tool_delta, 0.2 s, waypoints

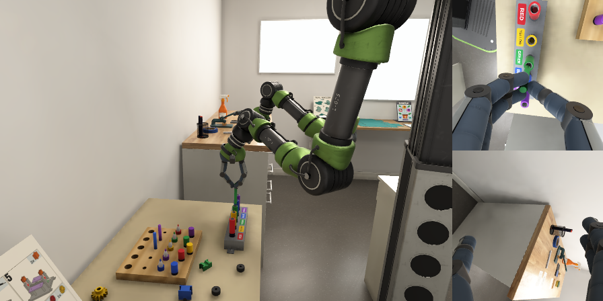R 84 274 1354, -62 54 56, -40 -84 37, 126, tips 0 -75 146, 12 74 147, -12 74 147. L 32 405 974, 7 100 -2, -99 7 13, 0, tips 0 8 145, 12 -7 146, -12 -8 147. Base. Camera 594, 0 28 96, 100 0 0

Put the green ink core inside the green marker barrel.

R500500500i500500500m500500500 L500501504501499500501t500499499i500501500m500502499 B500500500
